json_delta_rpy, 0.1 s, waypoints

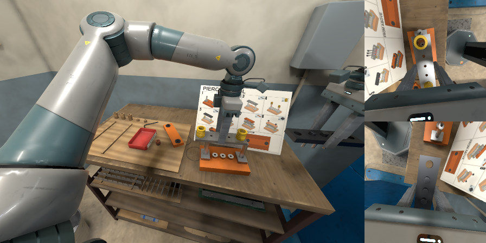R 590 -281 197, 0 0 -100, 97 25 0, 56. L 533 29 158, -1 1 -100, -97 -26 1, 56. Base. Head 22 33. Camera 140 33 463, 77 31 -56, 37 -93 0

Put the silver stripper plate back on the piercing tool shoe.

{"right": {"position": {"x": -1.1, "y": 0.5, "z": 4.2}, "rotation": {"roll": -0.2, "pitch": 0.1, "yaw": 0.4}, "grip": 0.36}, "left": {"position": {"x": 10.8, "y": -29.5, "z": -11.8}, "rotation": {"roll": -0.2, "pitch": -0.4, "yaw": -0.5}, "grip": 0.36}, "base": {"forward": 0.4, "left": -0.5, "turn_left": 0.0}, "head": {"pan": -0.2, "tilt": 0.1}}
